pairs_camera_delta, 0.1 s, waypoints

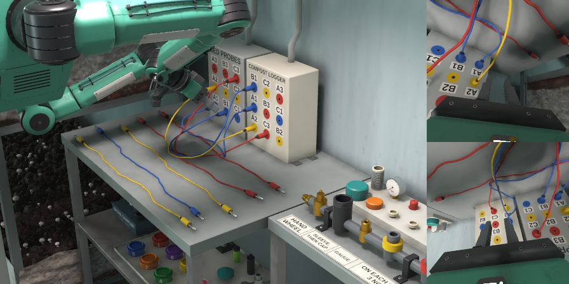R -5 -105 2039, 66 50 57, -43 -37 82, 29. L -101 -173 2279, 42 38 82, -83 -21 52, 28. Base. Camera 1800, -3 -91 -42

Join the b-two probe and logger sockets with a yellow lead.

R: position x=+2 y=+23 z=-30 rotation rx=-0.1 ry=+9.3 rz=+3.9 | L: position x=-23 y=+8 z=-2 rotation rx=-0.1 ry=-6.4 rz=-2.8 | base forward=+0 left=+0 turn_left=+0.0
